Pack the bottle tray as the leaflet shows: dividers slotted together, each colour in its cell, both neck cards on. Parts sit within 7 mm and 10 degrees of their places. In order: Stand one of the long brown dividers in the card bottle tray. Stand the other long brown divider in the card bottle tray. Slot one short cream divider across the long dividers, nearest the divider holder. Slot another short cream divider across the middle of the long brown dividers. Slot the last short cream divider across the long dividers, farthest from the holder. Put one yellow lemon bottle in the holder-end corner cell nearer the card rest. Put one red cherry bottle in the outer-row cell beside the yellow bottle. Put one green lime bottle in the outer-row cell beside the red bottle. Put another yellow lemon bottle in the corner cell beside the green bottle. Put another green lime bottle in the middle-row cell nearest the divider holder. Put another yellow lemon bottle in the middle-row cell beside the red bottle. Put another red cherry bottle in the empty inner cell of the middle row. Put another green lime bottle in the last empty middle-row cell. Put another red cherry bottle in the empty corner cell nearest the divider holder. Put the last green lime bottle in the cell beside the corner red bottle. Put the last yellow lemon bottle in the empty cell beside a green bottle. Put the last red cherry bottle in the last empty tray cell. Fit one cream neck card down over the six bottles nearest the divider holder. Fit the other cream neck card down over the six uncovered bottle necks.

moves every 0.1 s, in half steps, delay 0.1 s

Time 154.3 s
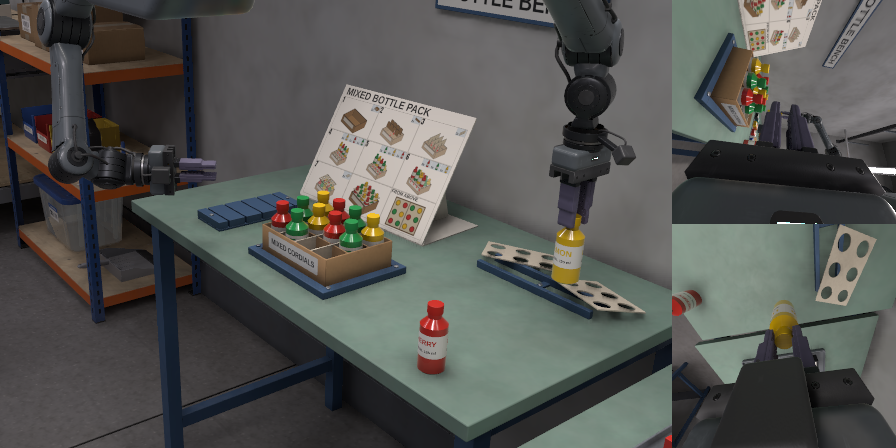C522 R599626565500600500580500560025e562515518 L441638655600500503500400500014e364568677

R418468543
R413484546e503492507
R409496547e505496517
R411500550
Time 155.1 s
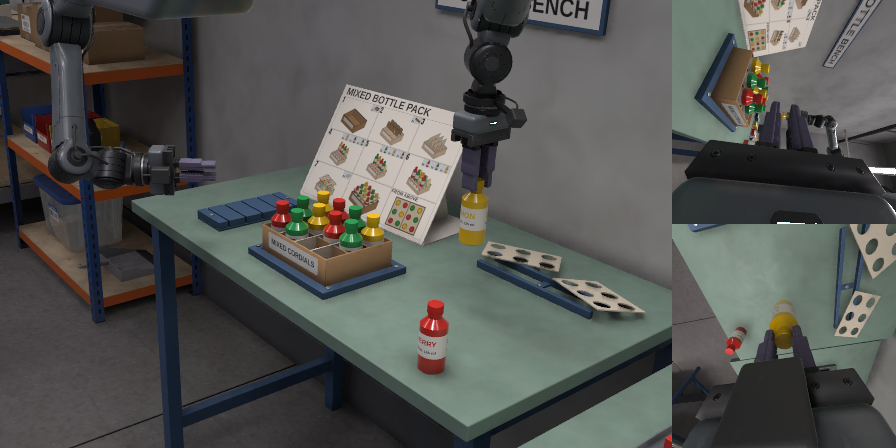C522 R561620586500600500580500560025e563512522 L441638656600500503500400500014e364568677

R411500548e504508560
R413498548e501512567
R411498548e498514571
R409500545e493518576
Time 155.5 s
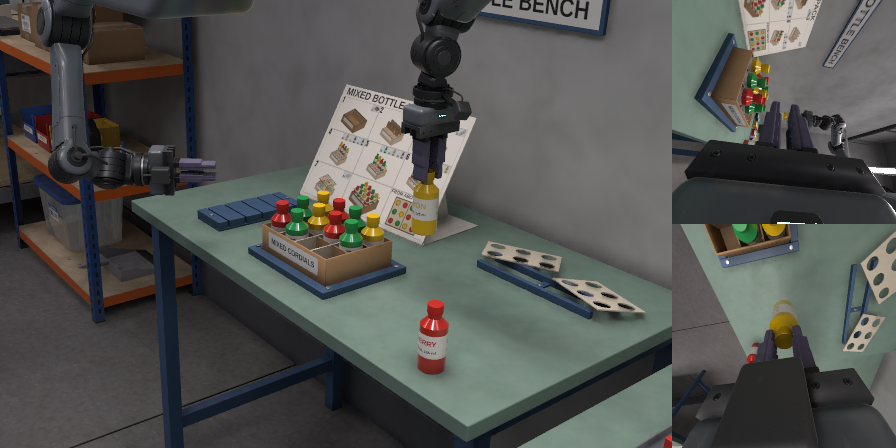C522 R541619597500600500580500560025e564515535 L441638655600500503500400500014e364568677

R409500545e490516580
R411498548e486516583
R411498548e479518588
R411500548e472516590
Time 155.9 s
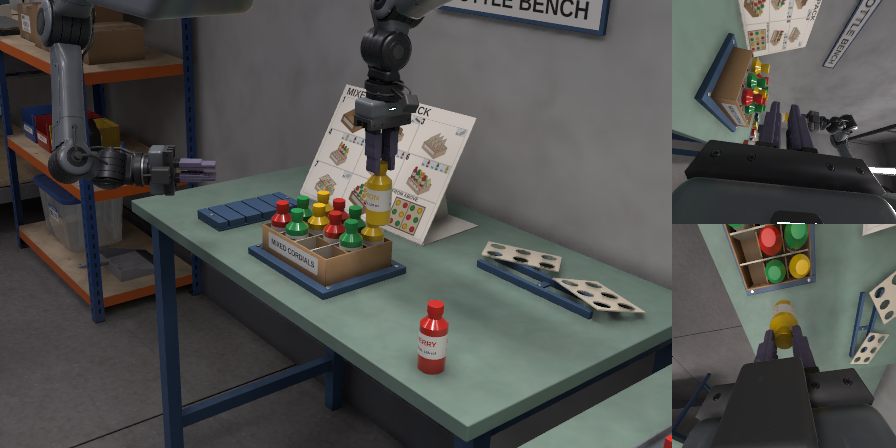C522 R521620607500600500580500560025e562518553 L441638655600500503500400500014e364568677

R411500548e466512591
R411502548e456498599
R418518543e452506590
R431532537e454526568
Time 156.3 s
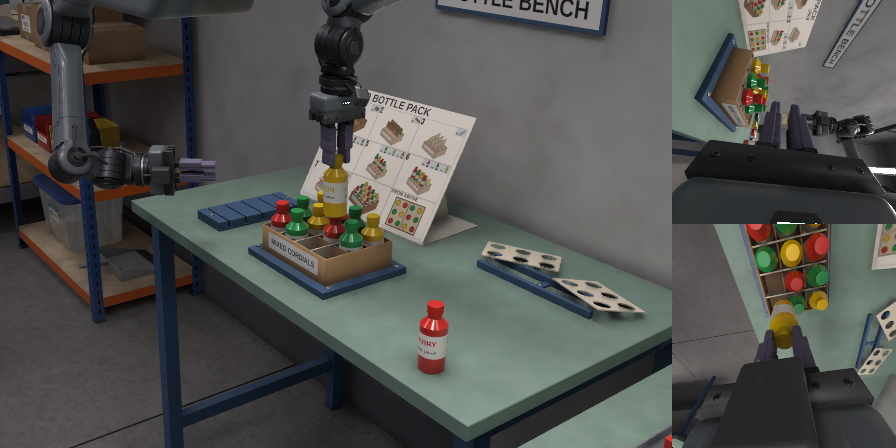C522 R501620618500600500580500560025e554520574 L441638655600500503500400500014e364568677

R457542520e468534537
R482540509
R498526502
R500510500
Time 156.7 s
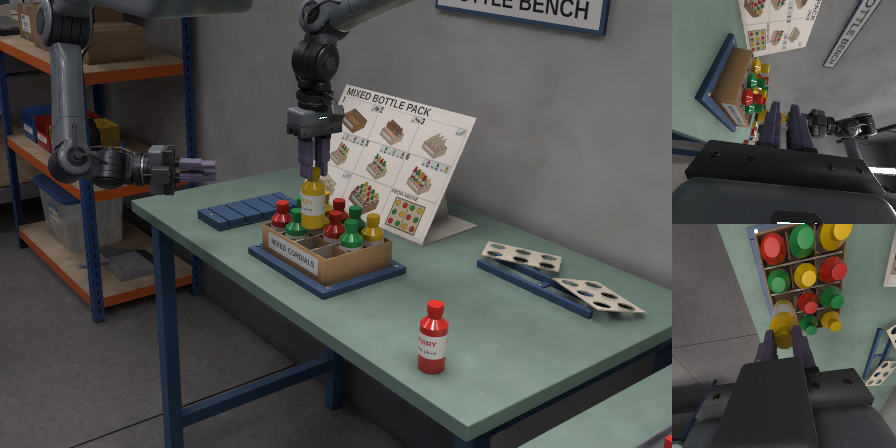C522 R493629622500600500580500560025e546527584 L441638656600500503500400500014e364568677

hold
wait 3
R502500500
hold
hold
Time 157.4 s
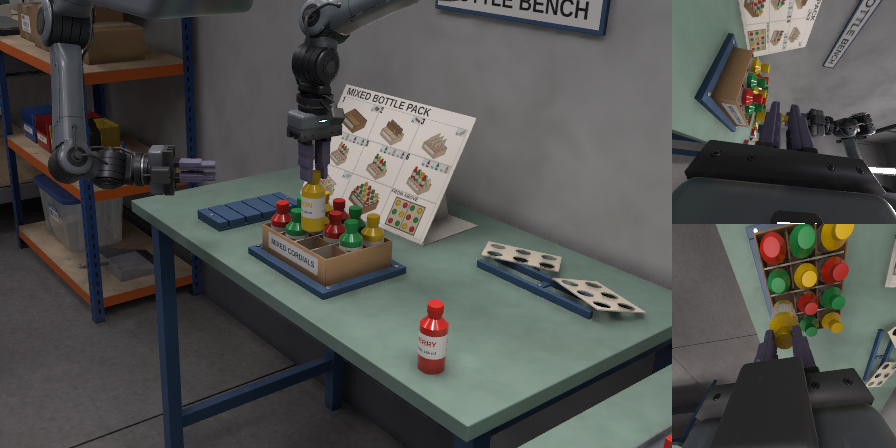C522 R493630622500600500580500560025e546528584 L441638656600500503500400500014e364568677

hold
R500516500
R500534500
R498540500
R500540498
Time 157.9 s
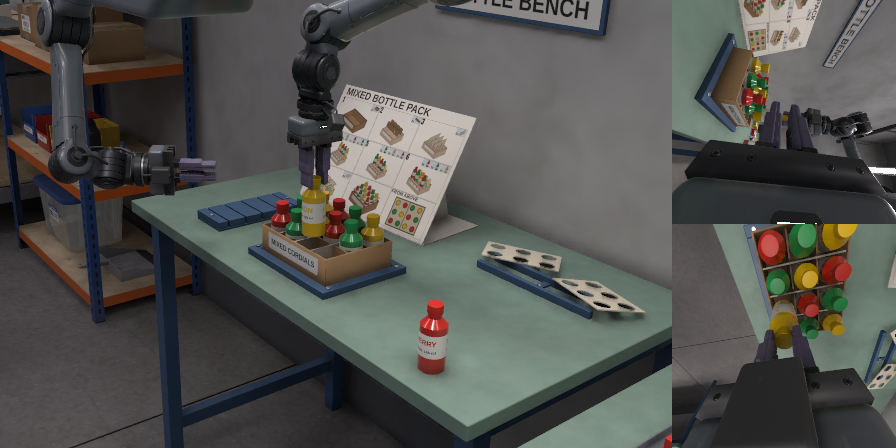C522 R493633622500600500580500560025e545530584 L441638656600500503500400500014e364568677

R500544500
R500550500
R500550500e485526503
R500546500e487522504
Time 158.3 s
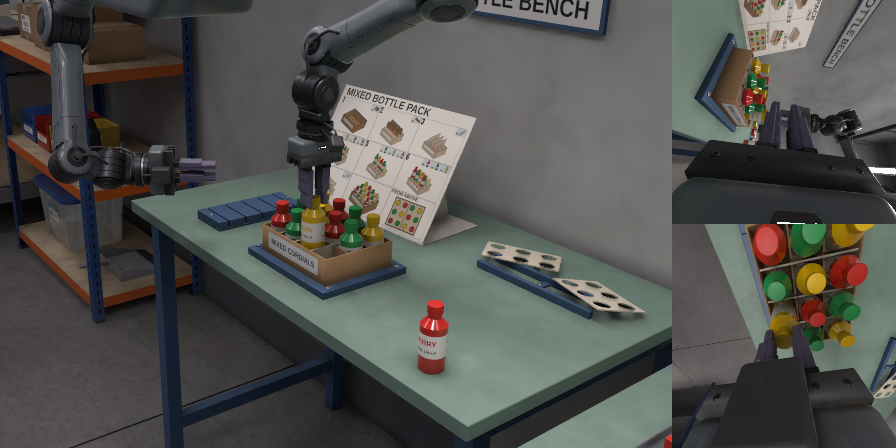C522 R493643622500600500580500560025e543537583 L441638655600500503500400500014e364568677

R502536500e489520502
R500528500500500500515e492516500
R500516500
hold
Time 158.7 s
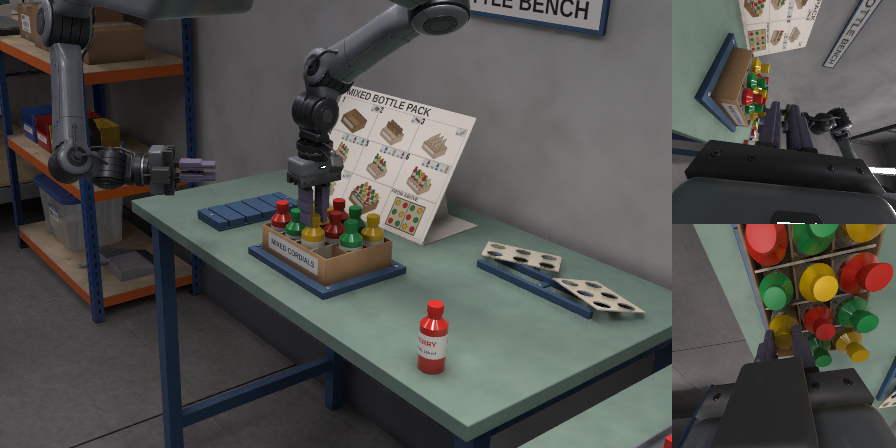C522 R493652622500600500580500560025e541541584 L441638655600500503500400500014e364568677

hold
hold
hold
R500474500
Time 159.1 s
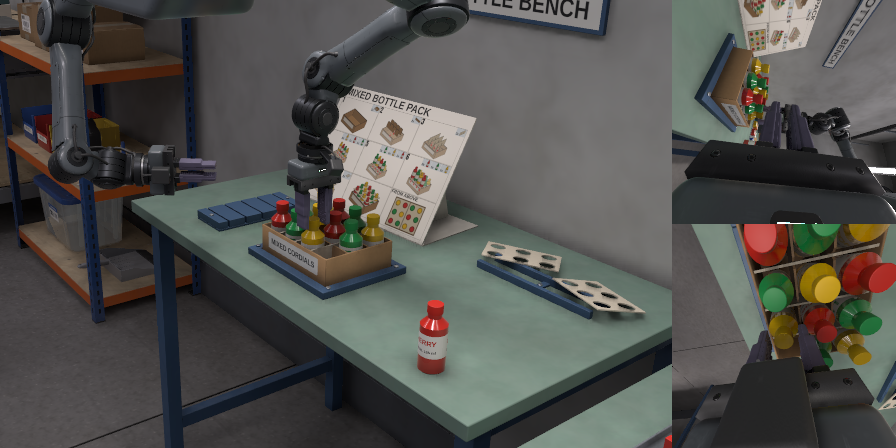C522 R493654622500600500580500560040e540542584 L441638656600500503500400500014e364568677

R503446496
R513434478
R525440456500500500504
R538464432e545466448
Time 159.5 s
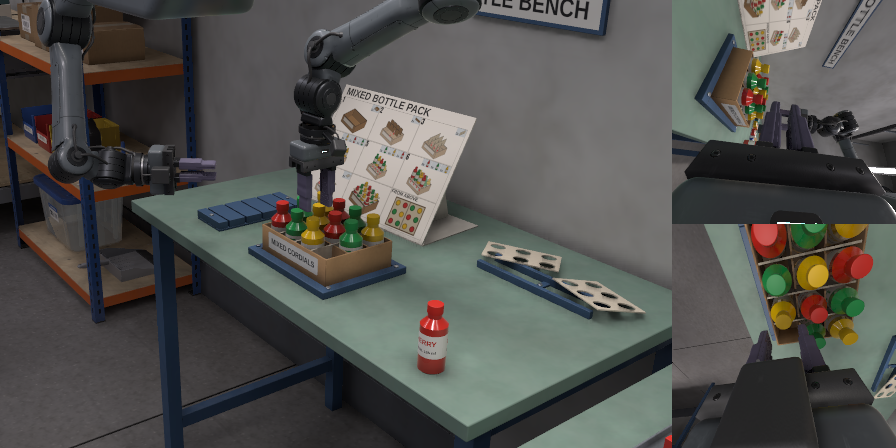C522 R494644620500600500580500560040e545536582 L441638656600500503500400500014e364568677

R547490418e547476430
R550504410e545484417
R551504408e540486410
R550502412e535496393
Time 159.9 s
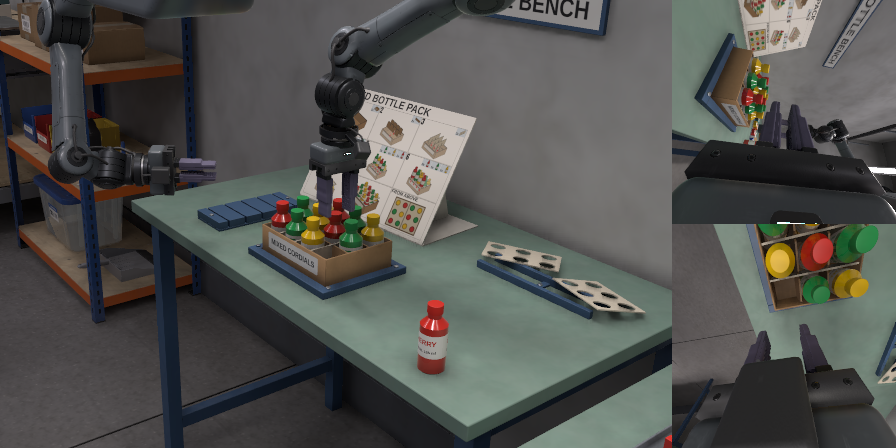C522 R505640600500600500580500560044e555530567 L441638655600500503500400500014e364568677

R550504412e528502379
R550506410e518504369
R550504410e508496365
R550504412e494496364
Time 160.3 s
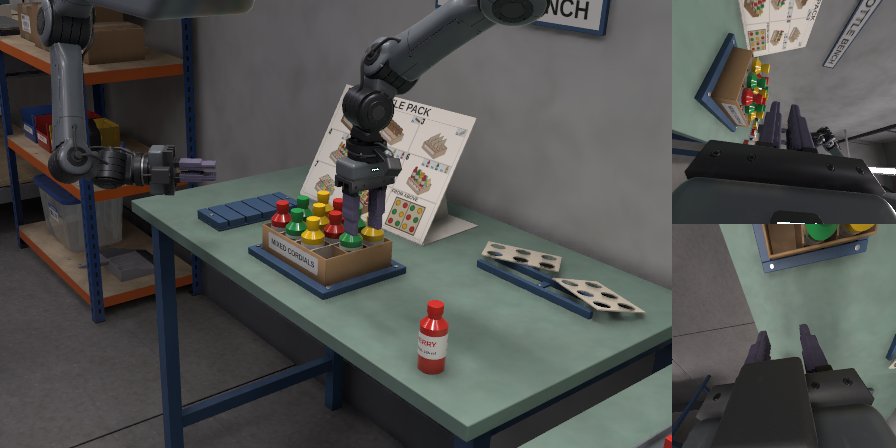C522 R516640580500600500580500560044e561530540 L441638656600500503500400500014e364568677

R550504412e484492366
R550504410e476482373
R550502412e465480377
R550502412e459476388
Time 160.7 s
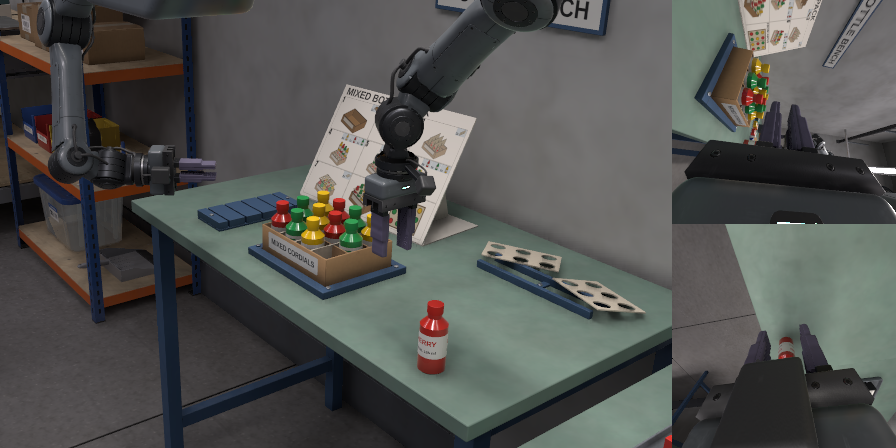C522 R526641563500600500580500560044e558527511 L441638655600500503500400500014e364568677

R550506410
R550514414
R546522421
R531530447
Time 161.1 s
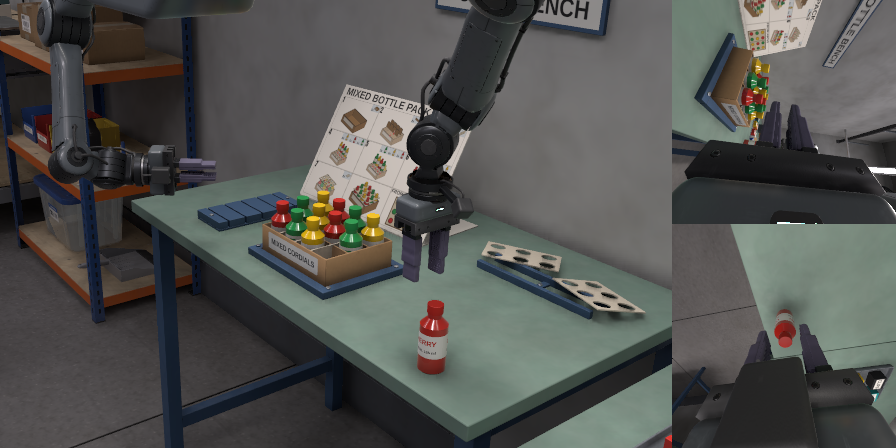C522 R539643541500600500580500560044e549522489 L441638655600500503500400500014e364568677

R515536474
R505526493e500512502
R500510498e498508500
Re498504500
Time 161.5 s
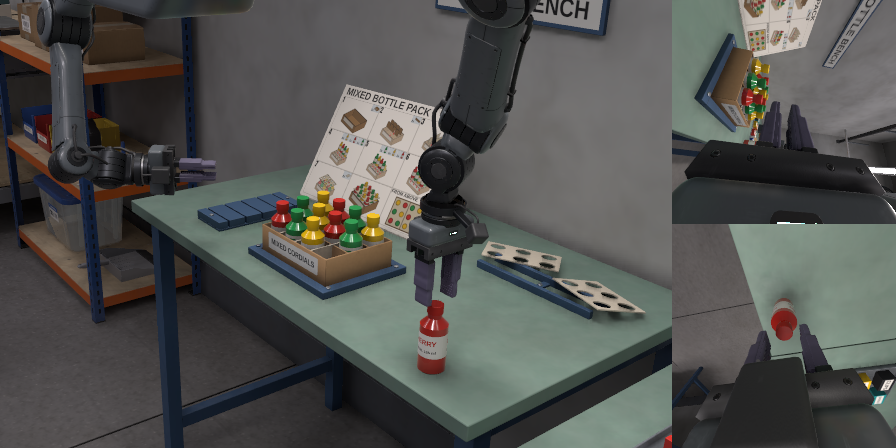C522 R542649536500600500580500560044e546523486 L441638656600500503500400500014e364568677

hold
hold
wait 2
R502502500
R502508500
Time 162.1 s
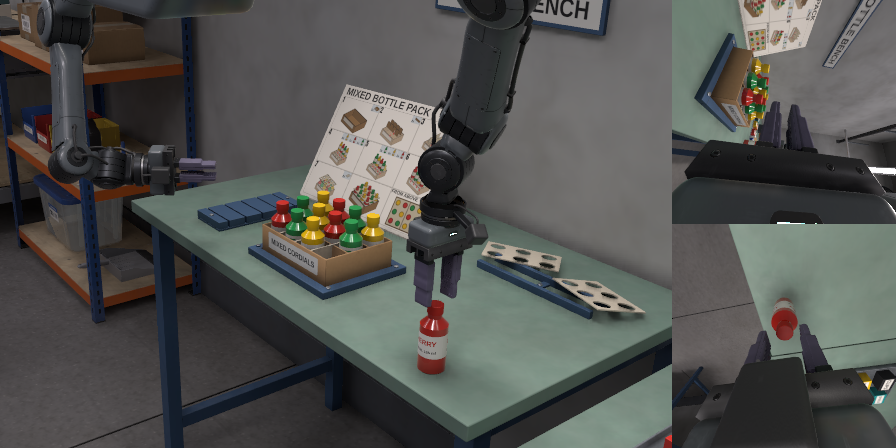C522 R542649535500600500580500560044e546523485 L441638656600500503500400500014e364568677

R500510500
R500510500
R500510498
R500512498
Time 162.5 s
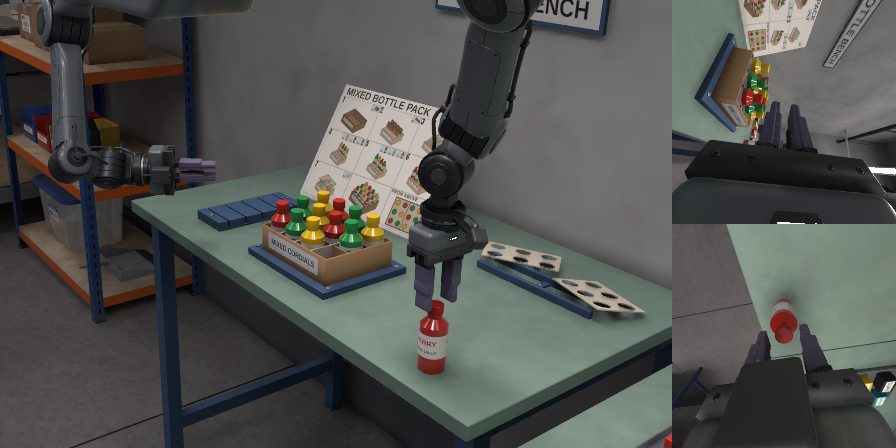C522 R542652536500600500580500560044e547524486 L441638656600500503500400500014e364568677

R500512500
R500510500
R500508500500500500475
R500506500
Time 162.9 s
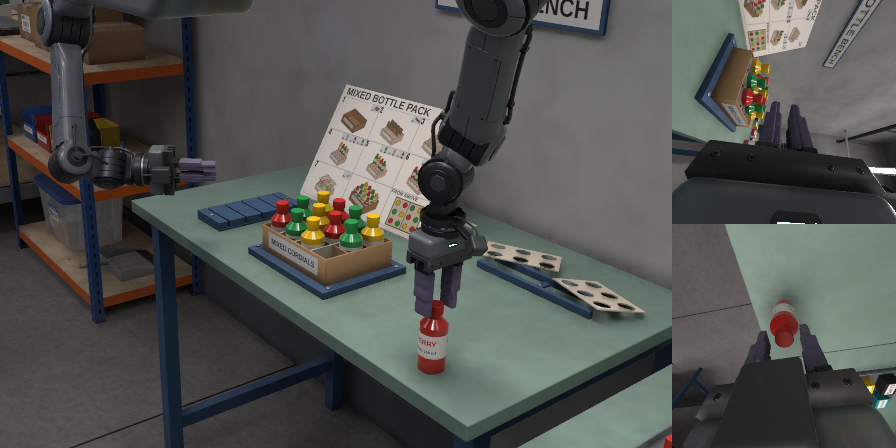C522 R542654535500600500580500560044e547525488 L441638656600500503500400500014e364568677

R500504500
hold
hold
hold
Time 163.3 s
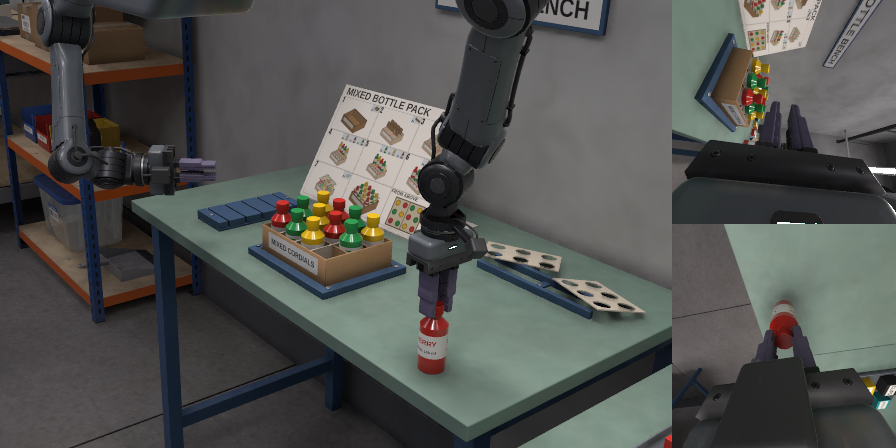C522 R542655535500600500580500560025e547526488 L441638656600500503500400500014e364568677

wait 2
R500472500500500500490
R500442500
R502418500
R497402505
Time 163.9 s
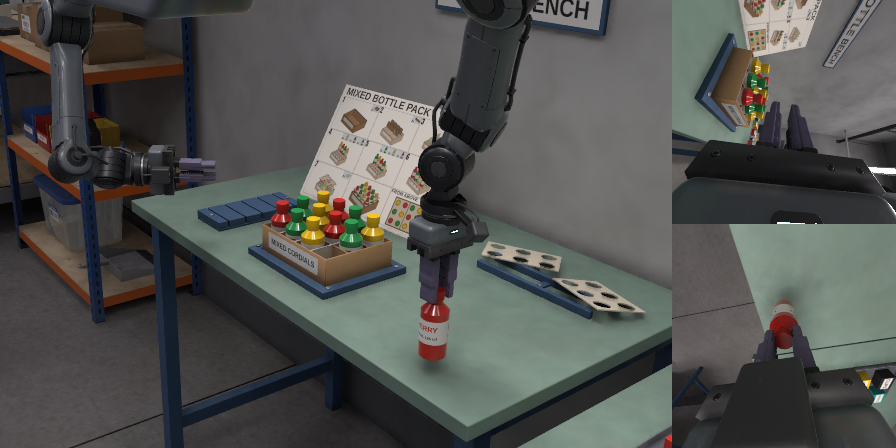C522 R542646535500600500580500560025e546523484 L441638656600500503500400500014e364568677

R490400520
R480408537
R468428559
R458448577e550504559
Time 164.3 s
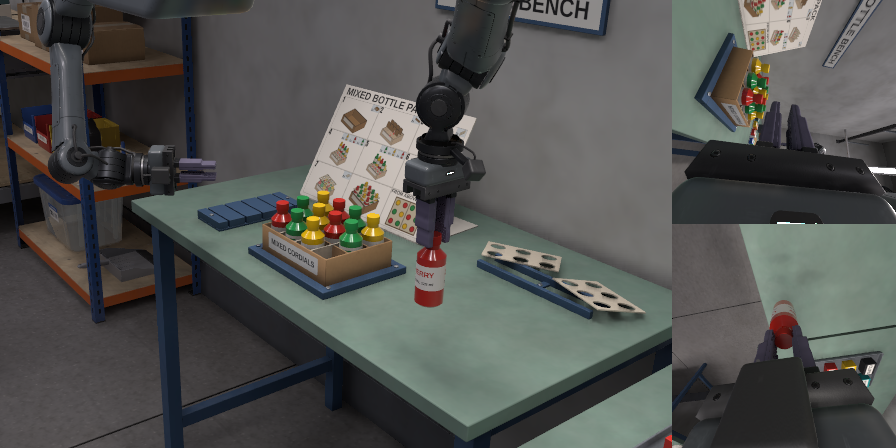C522 R539625541500600500580500560025e541516478 L441638655600500503500400500014e364568677

R454472589e564516590
R453488593e566524611
R447498593
R449500594
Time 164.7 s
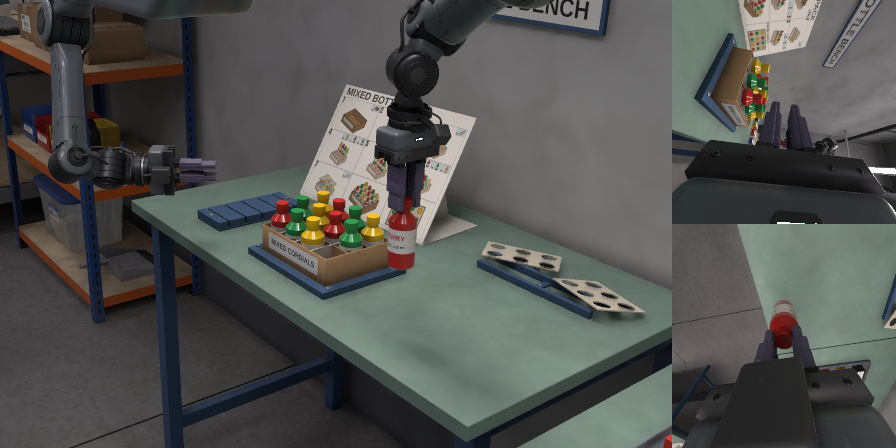C522 R530620558500600500580500560025e554519496 L441638655600500503500400500014e364568677

R449500594
R449500594e524512645
R449498594e513498649
R451498594e502488645
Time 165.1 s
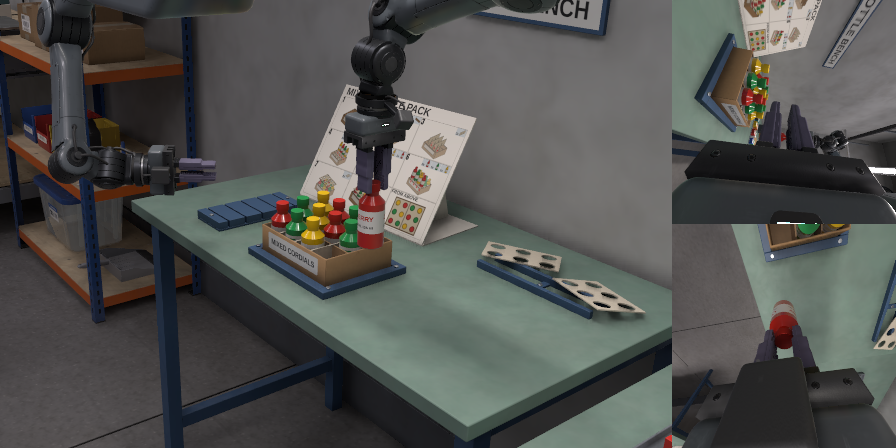C522 R517620582500600500580500560025e562524527 L441638656600500503500400500014e364568677

R449500592e487488640
R449502592e476500624
R453516584e468518602
R459530573e463528582
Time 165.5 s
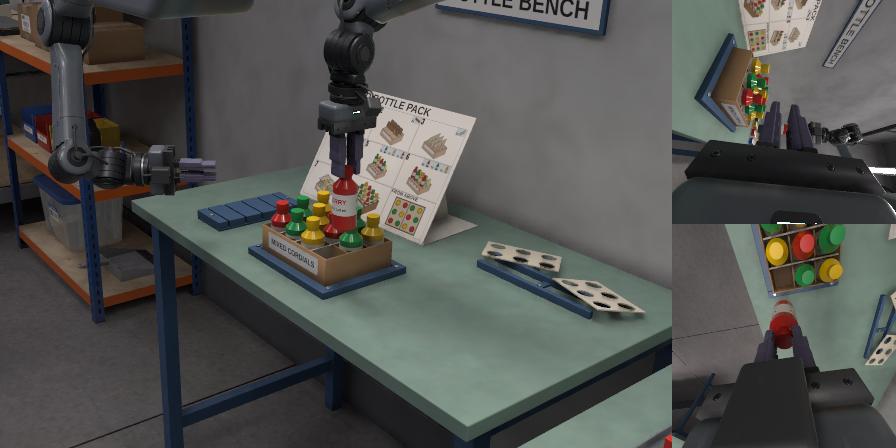C522 R506620603500600500580500560025e560523558 L441638656600500504500400500014e364568677

R474540548
R490542520
R499528504
R500510500
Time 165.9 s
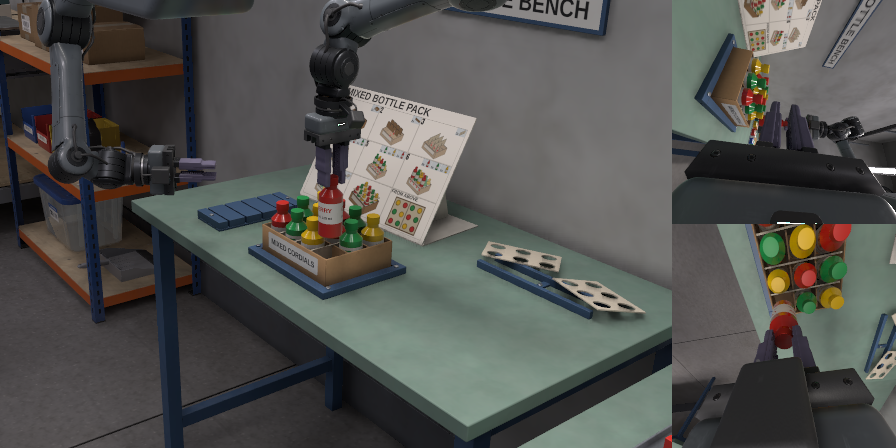C522 R501629611500600500580500560025e554530570 L441638655600500503500400500014e364568677

hold
hold
hold
R500500500
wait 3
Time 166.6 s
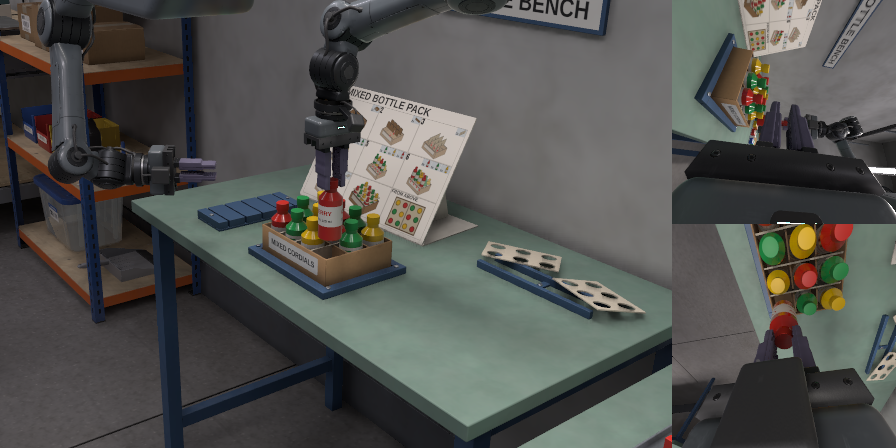C522 R501630611500600500580500560025e553531570 L441638656600500503500400500014e364568677

R500516500
R500534500
R500540500
R502540500
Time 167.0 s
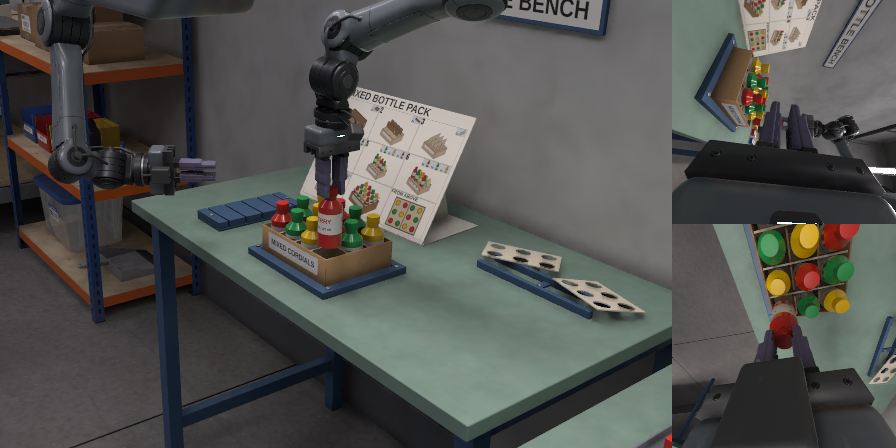C522 R501635611500600500580500560025e553533570 L441638655600500503500400500014e364568677

R500546500
R500550500e487524504
R500548500e487522506
R502546500
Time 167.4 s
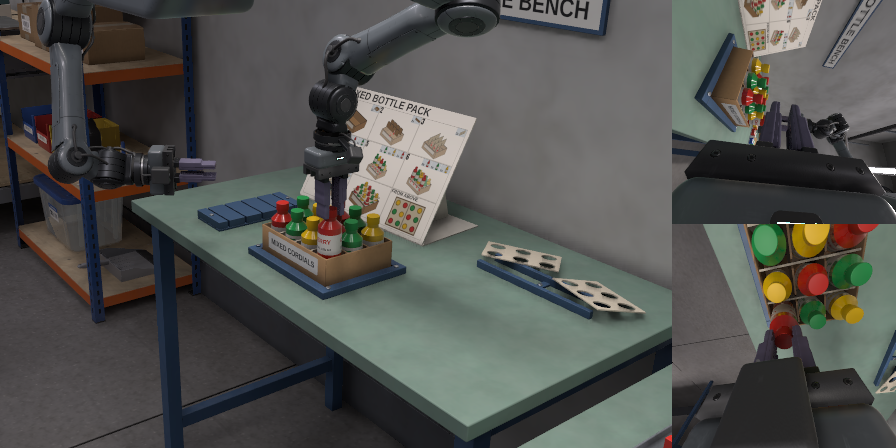C522 R501644611500600500580500560025e550539570 L441638655600500503500400500014e364568677

R500538500
R500528498500500500515
R500514500
hold
